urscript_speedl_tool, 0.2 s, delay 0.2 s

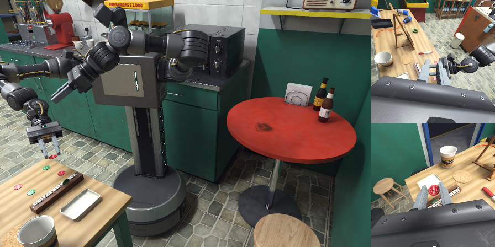R -490 534 711, 49 44 -75, -81 -7 -58, 28. L -430 332 741, -77 53 -36, -42 0 91, 17. Base. Camera 1492, -1 51 86, 100 2 0

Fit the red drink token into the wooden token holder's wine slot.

speedl(in_tool([0.068, -0.102, -0.030, 0.32, 0.42, -0.39]), a=5) # right
rq_move(195) # right
speedl(in_tool([-0.097, -0.012, -0.002, -0.35, -0.20, -0.50]), a=5) # left
rq_move(215) # left
set_base([0.001, 0.000, 0.00])
